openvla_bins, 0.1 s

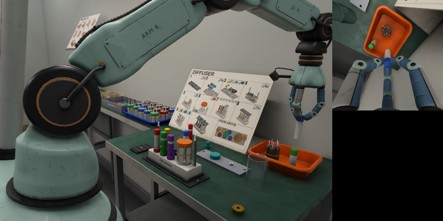R 409 15 715, -1 97 26, 76 -16 63, 13, tips 0 -15 145, 13 7 146, -12 6 146. Base. Camera 360, 0 -97 -25

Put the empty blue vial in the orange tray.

128 128 128 128 128 128 1 128 128 128 128 128 128 128 128 128 128 128 128
